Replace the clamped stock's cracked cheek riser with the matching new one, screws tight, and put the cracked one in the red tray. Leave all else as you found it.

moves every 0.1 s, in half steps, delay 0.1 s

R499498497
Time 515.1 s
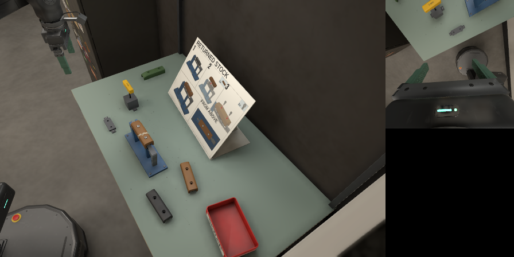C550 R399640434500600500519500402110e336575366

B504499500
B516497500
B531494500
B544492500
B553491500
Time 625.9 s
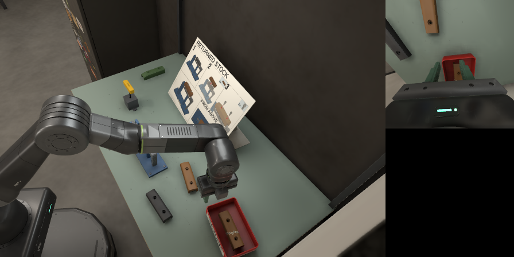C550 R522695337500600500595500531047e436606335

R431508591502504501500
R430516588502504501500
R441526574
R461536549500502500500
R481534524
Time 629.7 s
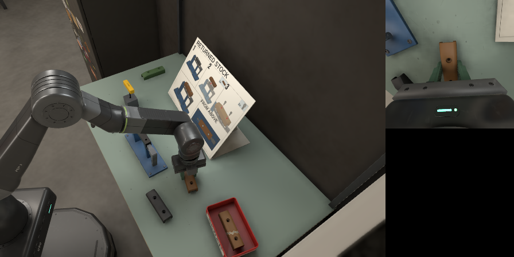C550 R504714364500600500596500529035e429602351

R497416501500494500500
R495390501500492500500
R488378504500490500500
R483378508500490500500
R476380513500490500500
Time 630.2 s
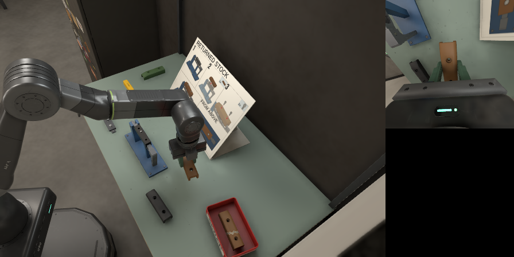C550 R502688365500600500594500535035e420593348

R468384518500490500500
R453392528500490500500
R437408539500490500500
R420434550500490500500
R406470558501490503500
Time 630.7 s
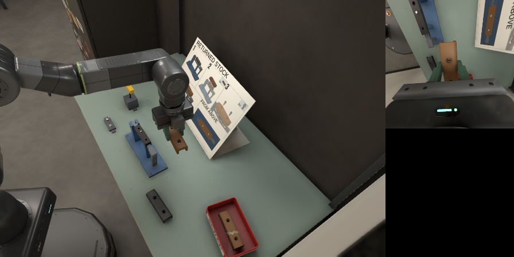C550 R490660373501600500590499544035e405581346

R401506559501490503500
R404534558500490500500
R414556553500490500500
R426574544502492501500
R446576531502494501500
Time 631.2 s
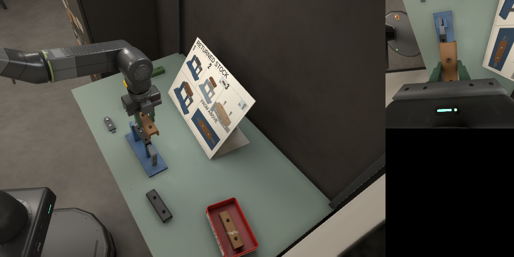C550 R465667388500600500585500552035e389574349

R473564514500496500500
R491542504
R498518499
hold
hold
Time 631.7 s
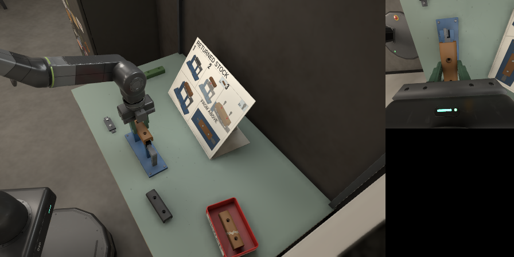C550 R460680392500600500584500554035e390576353

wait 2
R498504496
R498510496
R499516497
R498516499
R498516499
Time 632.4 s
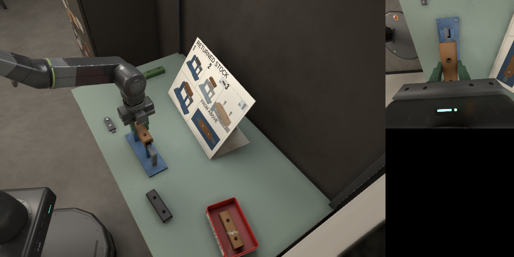C550 R460682391500600500584500554035e390576353

R498512499
R499510497
R498510499
R498506499
hold
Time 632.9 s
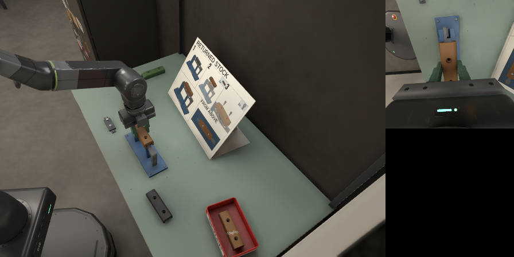C550 R460685391500600500584500554035e392577354

hold
R498506499502500501511
hold
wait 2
R497482498
R497456498
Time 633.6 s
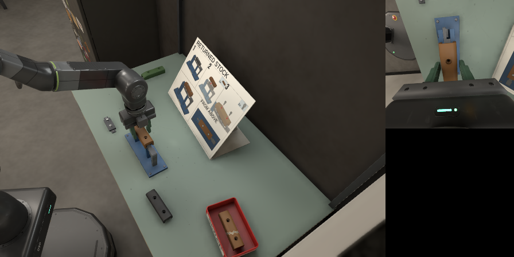C550 R460686392500600500584500554046e392577354

R479442499500504500500
R445444502500512500500
R412460510500518500500
R394482520500520500500
R396506537500522500500
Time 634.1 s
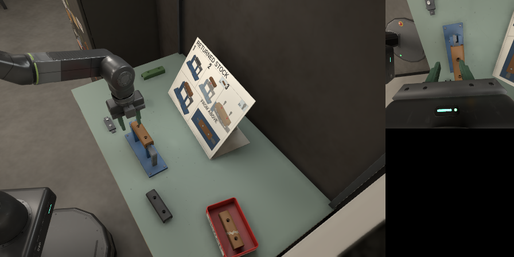C550 R450674393500600500588500547046e381571349

R404522554500522500500
R419540568500522500500
R435554575500522500500
R453570574501522503500
R467584569501522503500
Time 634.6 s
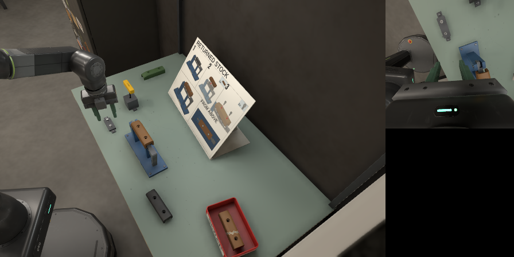C550 R426682408501600500596499528046e372571354

R479594553502522501500
R486596534503520499500
R495584516503514499500
R499562506500508500500
R500538500
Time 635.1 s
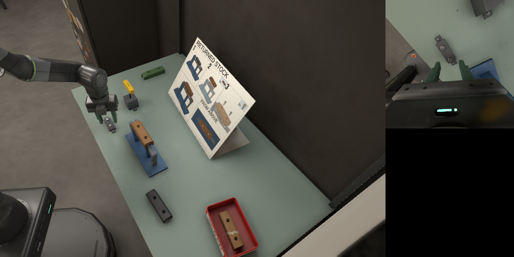C550 R420706421500600500599500510046e378580372

hold
R499502497
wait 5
R501498498500500500460
R501498498500500500460
R498498499502500501460
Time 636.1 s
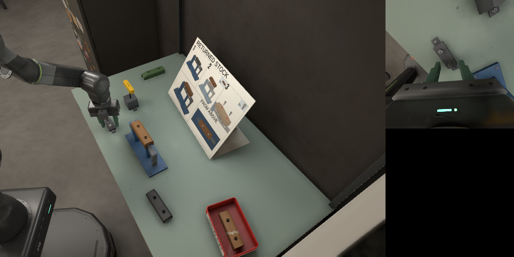C550 R421711421500600500600500509046e379583375

hold
hold
R499500497500500500470
hold
hold
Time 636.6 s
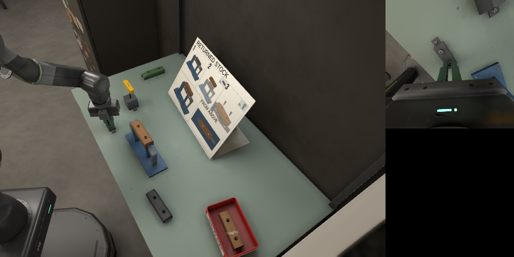C550 R420711421500600500600500509008e379583375

R500484496500494500500
R501456494500484500500
R507428481500466500500
R514414457500440500500
R525412436500422500500
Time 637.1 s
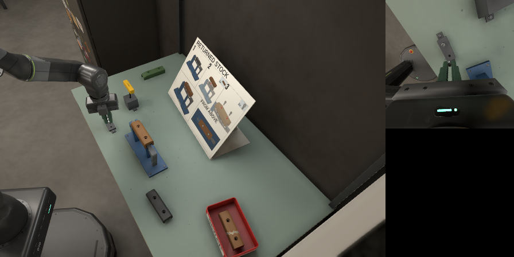C550 R422700418500600500596500528008e377579369

R534418425498418499500
R546428420498418499500
R555436421500418500500
R565442425500418500500
R578446430498416499500
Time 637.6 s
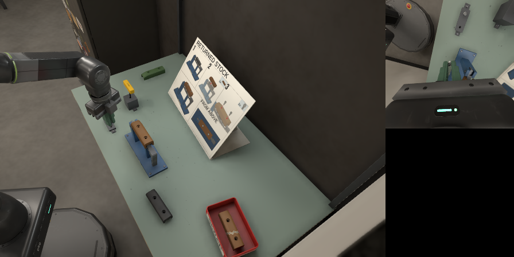C550 R433680398499600501550500587008e374570350

R588454439498416499500
R597462451500418500500
R600476462500420500500
R597494472498424499500
R572512481499442497500
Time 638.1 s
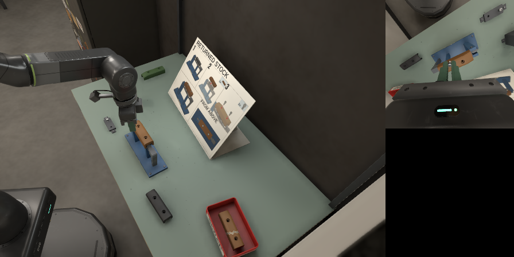C550 R458670384499600500476500597008e383571346

R536530491501470498500
R507530497501488498500
hold
hold
R498498499
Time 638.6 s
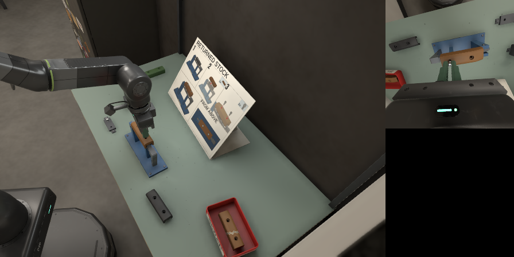C550 R466675383500600500455500590008e391575348

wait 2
R498504499
R498510499
R498512499
R498510499
R498506499
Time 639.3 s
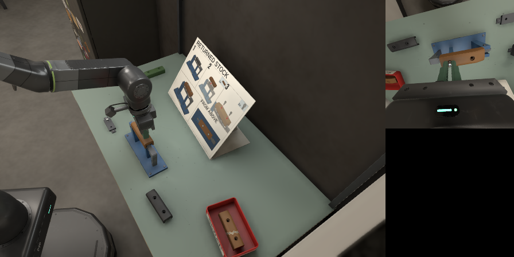C550 R466678383500600500456500590008e391575349

hold
hold
R499504497
R499508497500508500500
R498506499500548500500
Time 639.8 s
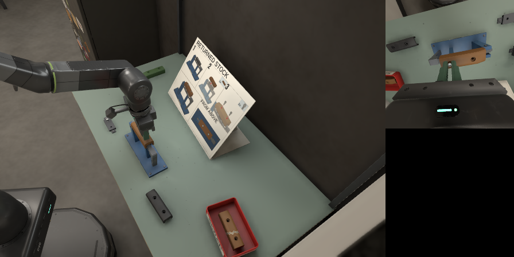C550 R466679383500600500456500590008e392575349

R498504499500590500500
R498504499500608500500
R498504499500612500500
R498504499500614500500
R498504499500614500500
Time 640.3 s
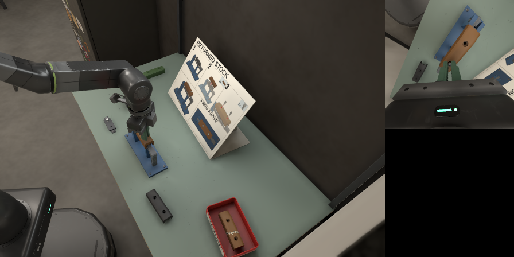C550 R466679383500600500539500592008e392575349

R498504499500614500500
R498504499500614500500
R497504501500614500500
R497504501500614500500
R498504499500614500500
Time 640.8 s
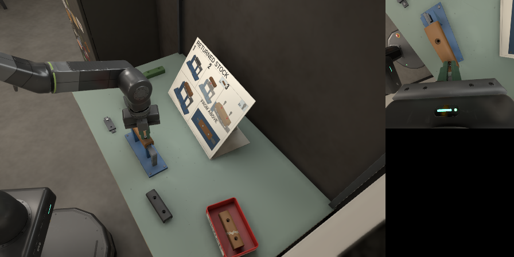C550 R466679383500600500599500511008e392575349

R498504499500614500500
R498504499500614500500
R498504499500614500500
R500504500501614498500
R500504500501614498500
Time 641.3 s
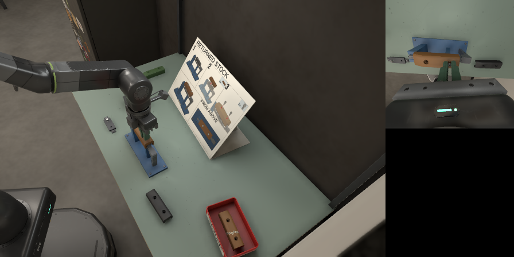C550 R466679383500600500558500419008e392576350

R500504500500614500500
R500504500500614500500
R498504499501614498500
R498502499501614498500
R498502499500614500500
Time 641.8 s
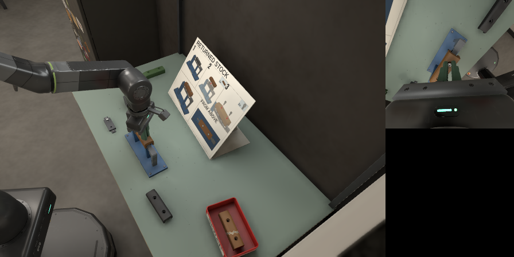C550 R466679383500600500457500410008e392575350

R498502499502614501500
R498502499500614500500
R498502499500614500500
R498502499500614500500
R498502499500614500500
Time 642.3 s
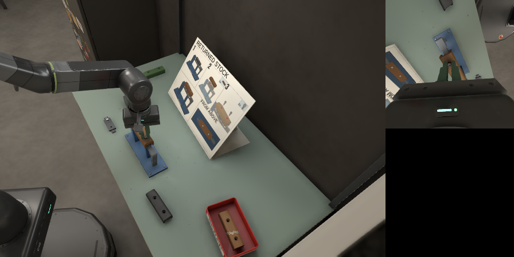C550 R466679383500600500400500493008e392576350

R498502499500614500500
R498502499501606498500
R498502499500568500500
R498502499500526500500
hold
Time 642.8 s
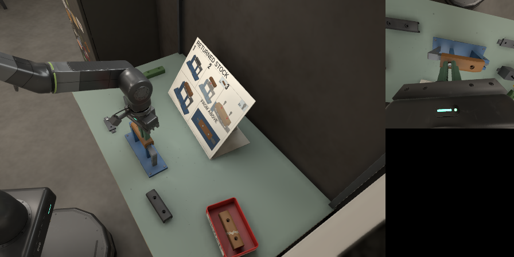C550 R466679383500600500427500568008e392576350

hold
R498502499500500500511
hold
hold
hold
R497500498500492500500
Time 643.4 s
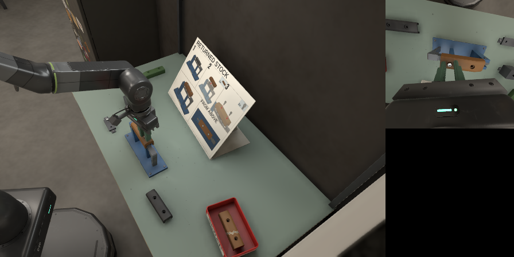C550 R466680383500600500428500569019e392576350

R497498498500452500500
R498498499500408500500
R499498497500388500500
R499498497500384500500
R498498499500384500500
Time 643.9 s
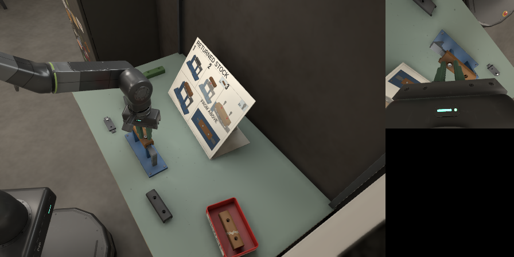C550 R466680383500600499400500508019e392576350

R498498499502384501500
R497498498502384501500
R499498497500384500500
R498498499500384500500
R498498499500384500500
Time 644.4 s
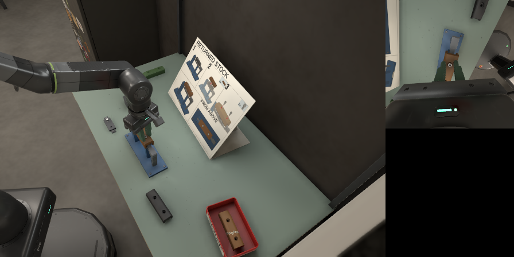C550 R466679383500600500447500415019e392576350

R498498499500384500500
R498498496500384500500
R498498496500384500500
R498498499500384500500
R498498499500384500500
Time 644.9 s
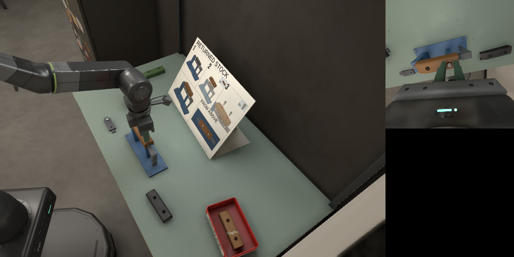C550 R466679383500600500551500414019e392575349

R498500499500384500500
R499498497500384500500
R498498499500384500500
R498498499500384500500
R498498499500384500500
